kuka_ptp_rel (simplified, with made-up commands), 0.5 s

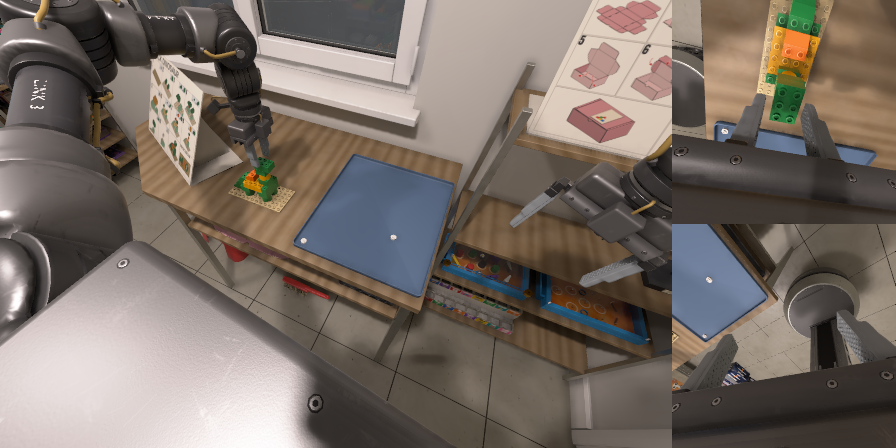R joints 134 22 -130 115 -40 31 -157, 468 -130 286, -5 21 -98, -32 -93 -18, 110. L joints 113 56 -125 86 -75 13 34, 518 513 161, 0 0 -100, 99 11 0, 40. Torso joints 718. Camera 115 39 626, 53 31 -79, 51 -86 0

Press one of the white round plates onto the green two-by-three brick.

R: PTP_REL {A1 -0.04, A2 -0.12, A3 0.01, A4 -0.18, A5 -0.01, A6 0.11, A7 -0.02}
L: PTP_REL {A1 -0.46, A2 -1.17, A3 2.66, A4 21.44, A5 1.82, A6 -4.95, A7 21.83}
L: GRIP(13.3)
